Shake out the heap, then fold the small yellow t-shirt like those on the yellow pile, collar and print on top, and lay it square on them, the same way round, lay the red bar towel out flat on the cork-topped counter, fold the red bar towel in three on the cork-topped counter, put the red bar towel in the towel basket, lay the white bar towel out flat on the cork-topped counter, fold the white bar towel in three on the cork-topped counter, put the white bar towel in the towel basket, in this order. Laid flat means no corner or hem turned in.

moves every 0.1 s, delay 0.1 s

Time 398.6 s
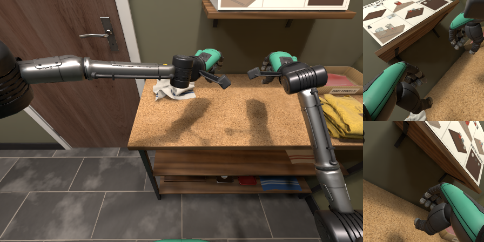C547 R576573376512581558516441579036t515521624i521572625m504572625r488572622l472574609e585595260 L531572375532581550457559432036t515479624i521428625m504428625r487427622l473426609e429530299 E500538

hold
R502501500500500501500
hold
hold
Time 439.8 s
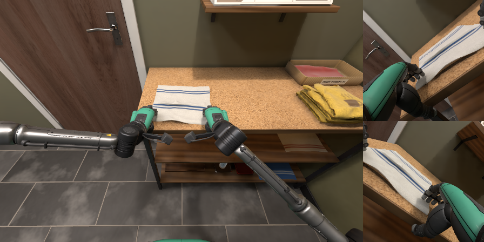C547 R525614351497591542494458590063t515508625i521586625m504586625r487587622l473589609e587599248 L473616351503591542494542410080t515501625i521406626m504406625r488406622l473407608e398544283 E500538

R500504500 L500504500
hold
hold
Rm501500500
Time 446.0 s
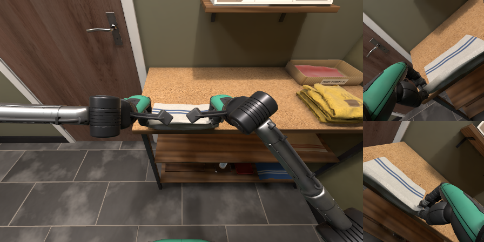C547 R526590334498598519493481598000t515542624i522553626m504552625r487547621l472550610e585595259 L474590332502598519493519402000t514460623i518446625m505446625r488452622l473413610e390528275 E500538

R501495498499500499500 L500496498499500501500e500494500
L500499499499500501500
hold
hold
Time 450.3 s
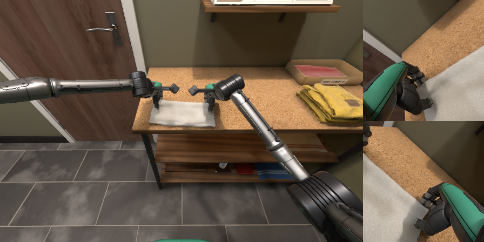C547 R528609376499599516493484599036t515521624i521573626m504572625r488570622l473572610e574588275 L476609379501599515493515401036t515479624i521428625m504428625r487428622l472425610e413537293 E500538

R500498512505500500500l500501500 L500498511505500500500
R500498512505500500500 L501499510505500500500e504501502
R500498511505500500500 L500499510505500500500e504501502
R500499509505500500500 L500498508505500499500e501503500
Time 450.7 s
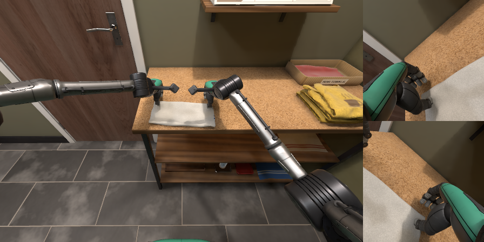C548 R528608382498597523493476597035t515521624i521572625m504572625r488572621l472575609e573588276 L477608384501597523493523403035t515478624i521428625m504428625r488427621l473426609e415538294 E500538

R500497506505500500500 L500497506505500499500e500503499
R500496503505500501500 L499496503505500500500
R500494502505500501500 L500493502505500500500
R501490501 L500489501
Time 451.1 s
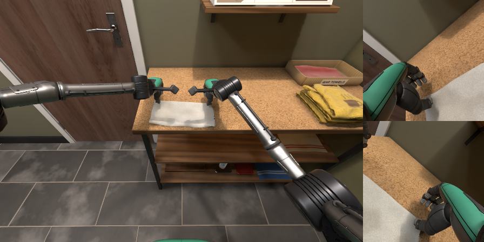C547 R528607385498595530493470595035t515521624i521572625m504572625r488572621l472575609e573588276 L477608387502595530493530405035t515478624i521428625m504428625r488427621l473426609e415540294 E500538

R500485500 L500485500
R500480496501500500500 L500481496
R500478491 L500478491
R500478482 L500479482e486488493
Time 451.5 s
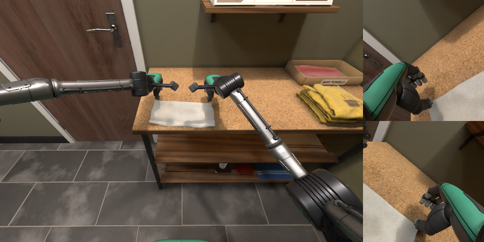C547 R528600384497594533493467594035t515521624i521572625m504572625r488572621l472575609e574588275 L476600386502595532493532406035t515478624i521428625m504428625r488427621l473426609e412536293 E500538

R500481474 L501481474e484487491
R500487466 L500487466500500500500e482489489
R500491460 L500491460
R499498457 L500498457
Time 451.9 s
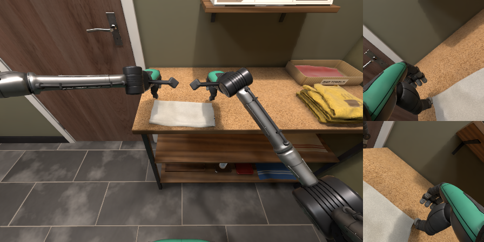C547 R528593374497594533494467594035t515521624i521572625m504572625r488572621l472575609e578590272 L476593376502594533493533406035t515478624i521428625m504428625r488427621l473426609e406532289 E500538

R499502457 L500503457
R500507461499500499500 L500508461e487502490
R500509467e513506479 L501510466e491502493
R500508476 L501509475e494503495
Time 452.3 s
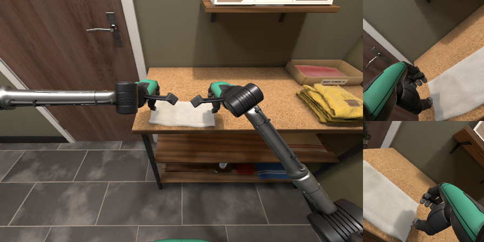C547 R528594354498594533493467594035t515521624i521572625m504572625r488572621l472575609e585595259 L476594356502594533493533406035t515478624i521429625m504428625r488427621l473426609e398533283 E500538

R500506484 L500507484
R499504491 L500504492
L500501497
R500501500
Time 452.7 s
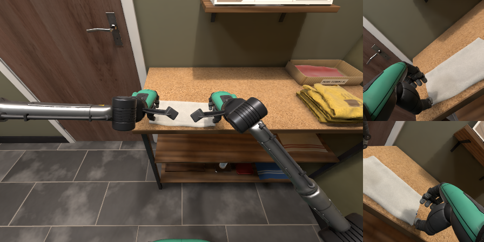C547 R528596348498594533493467594035t515521624i521572625m504572625r488572621l472575609e587596256 L476597350502594533493533406035t515478624i521429625m504428625r488427621l473426609e397534282 E500538

hold
hold
hold
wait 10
R499500501501501500500t500494500i500506500m500506500r500507500l500506500 L499501500501502500500t500507500i500493500m500494500r500494500l500494500
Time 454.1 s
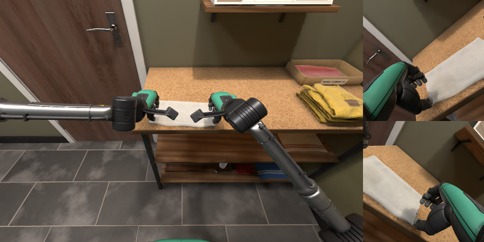C547 R528596348498595532493467594035t515521624i521572625m504572625r488572621l472575609e587596256 L476597350502595533493533406035t515478624i521429625m504428625r488427621l473426609e397534282 E500538

R497502501502501500500t500489500i500512500m500512500r500512500l501510500 L498502500502504499500t500512500i500487500m500488500r500488500l500488500
R496503501503502500500t500488500i500512500m500512500r500512500l501509500 L497503499503506499500t500517500i500483500m500484500r500486500l500487500
R495504502503502500500 L496504499503507499500t500515500i500485500m500485500r500485500l500489499
R495505502504502500500l500502500 L496505499503508499500
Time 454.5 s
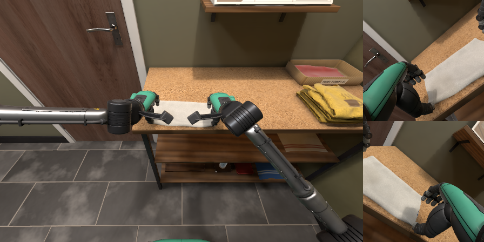C547 R527598349499593536496464593059t515510624i521584626m504584625r488585622l473585609e585597255 L476598350506593536486536408069t515495624i521411625m504411625r488412622l472411609e393535279 E500538

R495506502504502500500l500502500 L496506500503507500500r500495500
R496506502503502500500l500502500 L497507500503506500500l500498500
R497506502502502500500l500502500 L498507500503506499500
R497507501502502500500 L498508499502505499500l500498499
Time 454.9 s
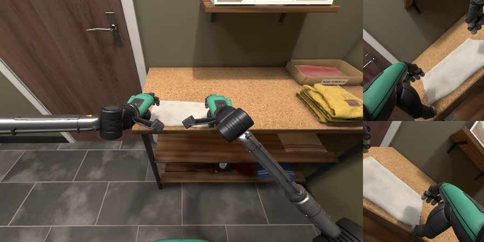C547 R525600350500592540498460592061t515508624i521585626m504585625r488585621l473587609e584598254 L475600350510592539478540411077t515499624i521407625m504407625r488407622l472407608e391537277 E500538

R497507500502501500500 L498508499501504500500
R498507500 L498507499501503500500
R499508501501501500500 L499508500
R500509500 L500509500e502502502
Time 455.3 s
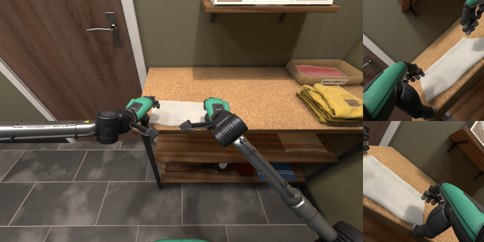C547 R524604351500591542500458591061t515508624i521585626m504585625r488585621l473588609e582599252 L474604350512591540473542413077t515499624i521407625m504407625r488407622l473409609e390540275 E500538

R500509500 L500510500e503503503
R500510500 L500511500e502505502
R501511500 L500512499e502506502
R501510500 L500512500e502506502
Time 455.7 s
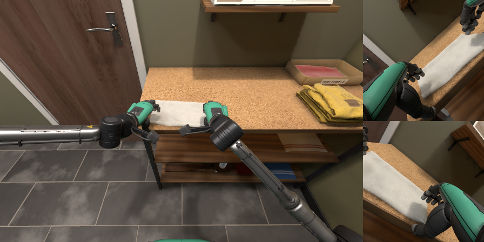C547 R524607351500591542500458591061t515508624i521585626m504585625r488585621l473588609e582600251 L474608350512591540473542413077t515499624i521407625m504407625r488407622l473409609e390541276 E500538

R500511499 L500512500e501505501
R500510499 L500510500
R500509500 L500509499
R500509500 L500509499
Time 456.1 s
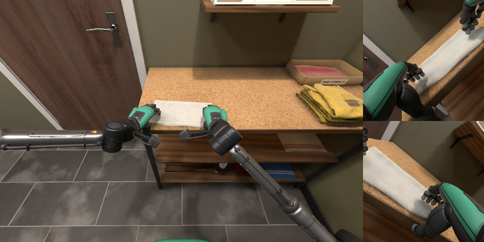C547 R524612351500591542500458591061t515508624i521585626m504585625r488585621l473588609e583600249 L474613351512591540473542413077t515499624i521407625m504407625r488407622l473409609e391543276 E500538

R500508500 L500508500
R500506500 L500506500
R500504500 L500504500
L500502500
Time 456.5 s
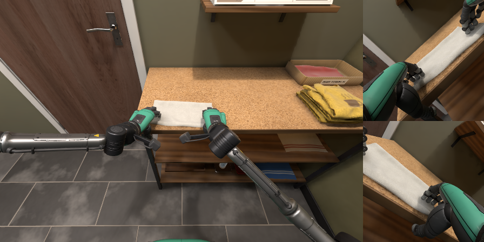C547 R524615351500591543500457591062t515508624i521585626m504585625r488585621l473588609e582601248 L474617351512591540474542413078t515499624i521407625m504407625r488407622l473409609e392545277 E500538

L500502500500500500500
Rm500500501
L500501500i500501500m501501500
R500501500t500504501i500498500m500497501r500497500l500497500 Lt500495500i500504500m501504500r500503500l499503501
R500501499t500506500i500495500m500495500r500495500l500495500 L500500499t500493500i500506500m500506500r500505500l499505501
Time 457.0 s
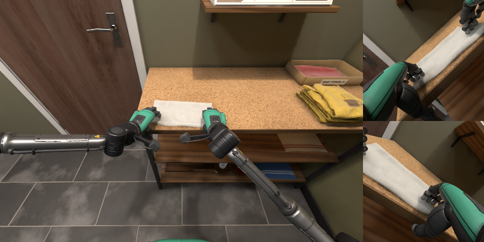C547 R524615351500590543500457590062t515508624i521585626m504586625r488585621l473588609e582601248 L474617351512590541474543414077t515499624i521407625m504406625r488407622l473409609e392546277 E500538

R500500497m500495500 L501500498t500493500i500506500r500505500l499504500
R501500496t500504500i500495500r500495500l500496500 L501500497t500494500i500507500m500505500r500505500l500500499
R501500497t500504500i500495500m500495500r500495500l500496500 L501500496t500494500i500506500m500505500r500505500l500497498
R500499497i500495500m500495500r500495500l500496500 L501499496t500495500i500507500m500505500r500505500l499497498
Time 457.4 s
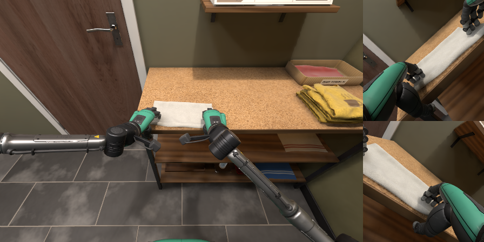C547 R524615350500590543500457590053t515514624i521581626m504584626r488580622l473583609e583601247 L474616350512590541474543414066t515492624i521412625m504410625r488412622l473418611e392546277 E500538

R500499496t499504500i500495500m500495500r500495500l500496500 L501499496t500495500i500506500m500505500r500505500l499492498
R500499496t499504500i500495500m500494500r500495500l500496500 L501499496t500496500i500506500m500505500r500505500
R500499497t500504500i500494500m500494500r500495500l500496500 L501499496t500496500i500506500m500505500r500505500
R500499497t500504500i500494500m500494500r500495500l500496500 L501499497t500496500m500505500r500505500
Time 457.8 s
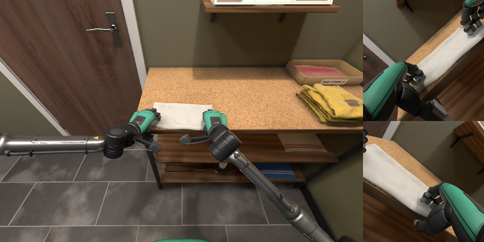C547 R524614348500590543500457590044t515518624i521576626m504579626r488573622l473577609e583601246 L475616348512590541474543413054t515486624i521418625m504415625r488419622l473412610e391546276 E500538

R500499497t500504500i500494500m500494500r500495500l500496500 L501499497i500505500m500505500r500505500
R500499496t500504500i500493500m500494500r500495500l500496500 L501499497t500497500i500505500m501504500r500505500
R500499496t500504500i500493500m500494500r500495500l500495500 L501499497t500497500i500505500m501504500r500505500
R500499497t500504500i500493499m500493499r500495500l500495500 L501499497i500504500m500504500r500505500
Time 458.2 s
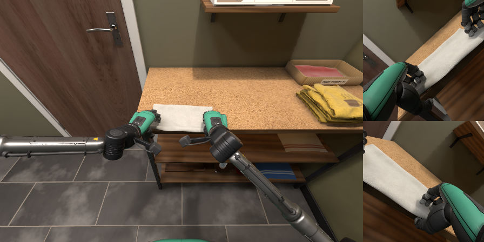C547 R524614347500590543500457590033t515523625i521570626m504573626r488567622l473572609e583601245 L475615347512591541474542413046t515482624i521422625m504420625r488425622l472410609e391545276 E500538

R500499497t500505500i500492499m500493499r500495500l500495500 L501499497t500497500i500505500m500504500r500505500
R500499497t500505500i500493500m500494500r500495500l500495500 L501499496m500504500r500505500
R500499496t500505500i500494500m500495500r500495500l500495500 L501499496t500497500i500505500m500504500r500505500
R500499496t500505500i500493500m500494500r500495500l500495500 L501498497i500505500m500504500r500506500
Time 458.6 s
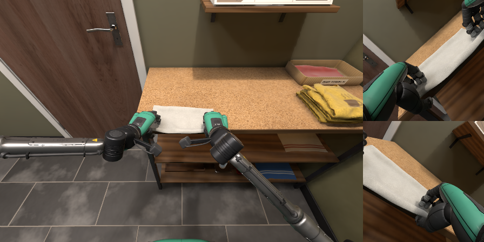C547 R524613345500590543500457590020t515529625i521562626m504566626r488560622l472565609e584601244 L475614345512591541474542413037t515478624i521427625m504425625r488431622l472410609e391545275 E500538

R500499497t500505500i500492499m500494499r500495500l500495500 L501498497t500497500i500505500m500504500r500506500
R500499498t500505500i500492499m500494500r500495500l500494500 L501499497i500505500m500504500r500506500
R500500498t500505500i500492499m500494500r500495500l500494500 L501499497t500497500i500505500m500504501r500506500
R500499498t500506500i500493499m500495500r500495500l500494500 L501498497i500505500m500504501r500506499e500496501
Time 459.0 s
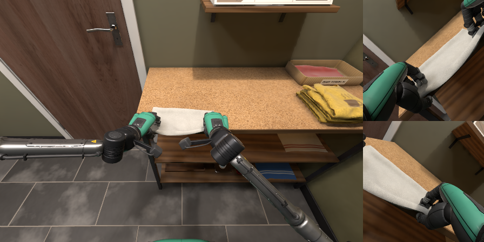C547 R524612344500591542500458591009t515534625i521557626m504560625r488555622l472559609e584601244 L476614344512591540474542413030t515476624i521432625m504429625r488437622l472410609e390545275 E500538

R500499497t500507499i500492498m500493499r500495500l500494500 L501498497t500497500i500506500m500504500r500507499
Rt500508499i499492498m500493499r500495500l500494500 L502499497t499497500i500506500m500505500r500506499
R500499498i499497499m500493499 L501499497t499497500i500506500m500505500r500505500
Rt500506499i499497499m501497499 L501498497t500497500i500506499m500505500r500505500
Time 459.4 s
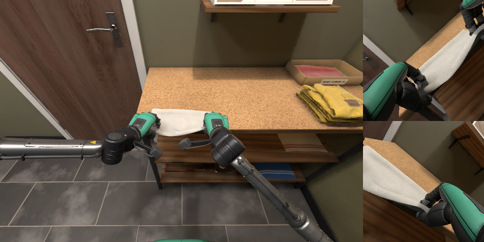C547 R524612343500591543500457591003t515536626i522552626m503556627r488548622l472551610e584601243 L476613343512591540474542413021t515473624i521438626m504435625r488444622l472410609e390544275 E500538

Rt501519494i499490497m501494497 Lt500497500i500507499m500505500r500505500
Rt503532486i498484493m501491495 L500498499t500497500i500506500m500505500r500505500
Rt504540480i498479490m501488494 L500498499t500497500i500505500m500505500r500505500
L500499499t500496500i500506500m500506500
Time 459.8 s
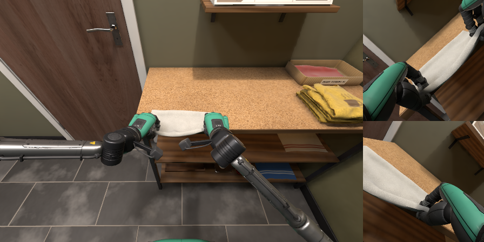C547 R524611343500591542500458591000t516538626i523551626m504554626r488547622l472549609e584601243 L476612342512591540473542413012t515469624i521445626m504440626r488449622l472410609e390544275 E500538

Ri494481491 Lt500496500i500506499m500506500
Ri496479490 Lt500496500i500506498m500506499
Lt500495500m500507499
Lt500494500m500507499
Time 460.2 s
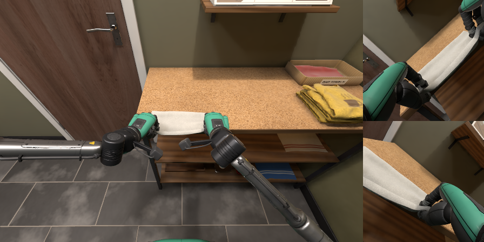C547 R524611343500591543500457591000t514540625i522551626m505554626r488547622l472549609e584601243 L476612341512591541473542413004t515467625i522450625m504447626r488453622l472410609e390544275 E500538

Ri496479490 Lt500498499m500504499
Lt501484494i499507497m501505497
Lt503471488i498514494m501509495l500501500
Lt504463482i497519491m501511494
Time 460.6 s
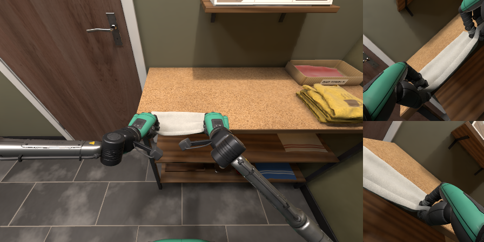C547 R524611343500591543500457591000t514540625i522551626m505554626r488547622l472549609e584601243 L476612341512591541473542413001t516466625i523451625m504449626r488453622l472410609e390544275 E500538

Lt504464483l500502500
Ll500502501
Ll500503501
Lm502510495l500502500
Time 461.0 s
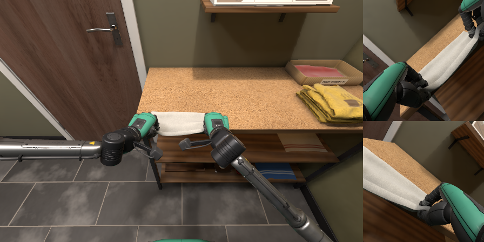C547 R524611343500591543500457591000t514540625i522551626m505554626r488547622l472549609e584601243 L477612341512591541473542413000t515465625i522450625m503450625r488453622l472414610e390544275 E500538

R500501501 Ll501500500
R500500501 L499499501l500499500
R501495501 L499494501500500500500
R501490502501500500500e503498505 L500489502501500499500l500499500
R501480504504500500500t505535482e503497506 L501479504504501499500l500499500
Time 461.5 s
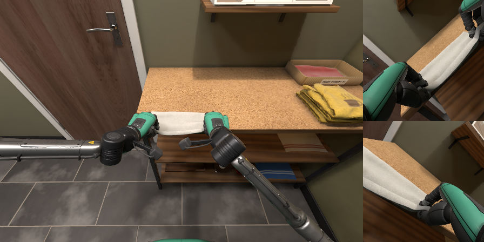C547 R524610343500591542500458591000t514540625i522551626m505554626r488547622l472549609e585601244 L476610341513590541473543414000t516465625i522450625m503450626r488453622l472413610e389543274 E500538

R502471506507501500500e501498506 L502469506507501498500
R504467508509502500500e500498507 L504465508508501497500l501500500
R505468509509501500500 L506466510508501497500
R510468512508501500500 L510466513508502498500
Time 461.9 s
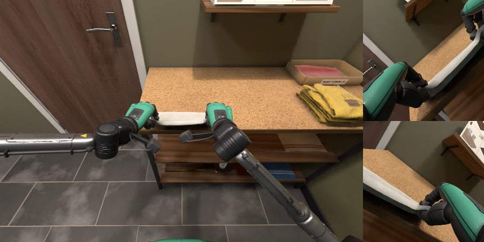C547 R525598346501586552502448586000t514540625i522551626m505553626r488547622l472549609e585600247 L478597345516586549474552419000t516465625i522450626m503450626r488453622l472412610e388540273 E500538

R515468515508502500500 L514467516507502498500e507490509
R519469518508502500500 L518468518507501498500
R522471519507501500500 L522469519507501497500
R523475520506501500500 L523474520506502497500
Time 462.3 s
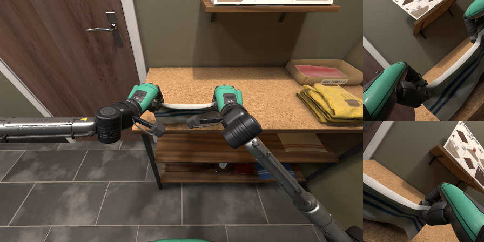C547 R532584353502579561503439579000t514540625i522551626m505554626r488547622l472549609e588597252 L485583352520579558474561425000t516465625i522450626m503450626r488453622l473412609e392537278 E500538

R523479521506502499500 L523479521506502498500
R524482522506502499500e511490508 L523483522506501498500e520496518
R525485523506502500500 L524485523505501498500
R527486524506502500500 L526486524505501498500
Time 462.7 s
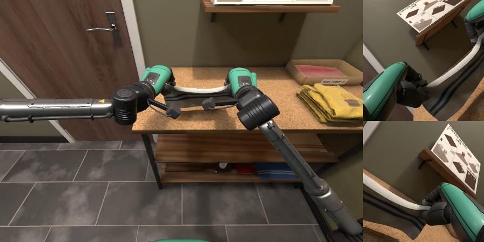C547 R543575363505573568505432573000t514540625i522551626m505554626r488547622l472549609e592593255 L495574362524573564474568431000t516465625i522450626m503450626r488453622l473412609e401535285 E500538

R528488525505502500500 L528488525505501498500
R529489526505501500500 L529490526504501498500
R529490527504501500500 L529491526504501499500e530500517
R530492527504502500500 L529492526504501499500e532500516
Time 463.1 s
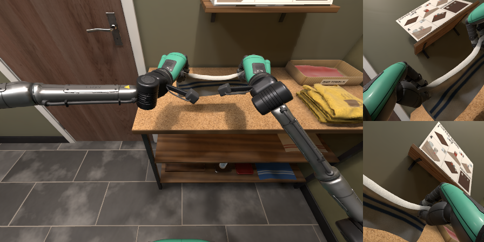C547 R553571373506569572506428569000t514540625i522551626m505554626r488547622l472549609e594591258 L506569372526569567475572435000t516465625i522450626m503449626r488453622l473412609e409537291 E500538

R529495526504502500500 L528494527504501499500e533503514
R529496526504501499500 L528496527503501499500
R528497526503501499500 L527497526503501499500
R528498526502501500500 L527499526
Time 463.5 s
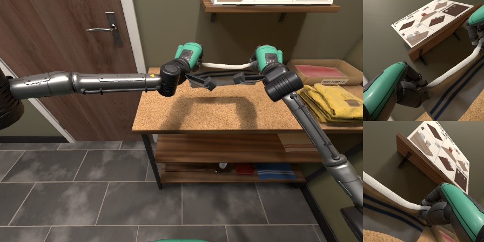C547 R568568387509565576507424564000t514540625i522551626m505554626r488547622l472549609e596586263 L520566386529565570475576440000t516465625i522450626m503449626r488453622l473412609e427538299 E500538

R528498526502501500500 L527498527502500499500
R529498526503501500500 L528499527503500499500e541506504
R528499526 L528499527502501499500e544506502
R524499523 L523499523502501499500e540506500
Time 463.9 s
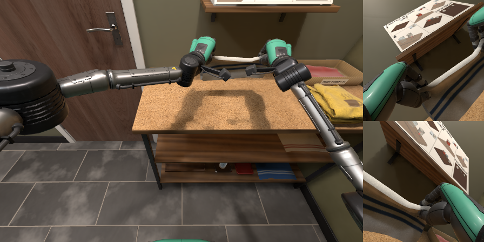C547 R578567397509563577508422562000t514540625i522551626m505554626r488547622l472549609e596582267 L531566396530563572476578442000t516465625i522450626m503449626r488453622l473412609e440540301 E500538

R518500517501500500500 L517500517
R510499510 L509500509
hold
L499499500
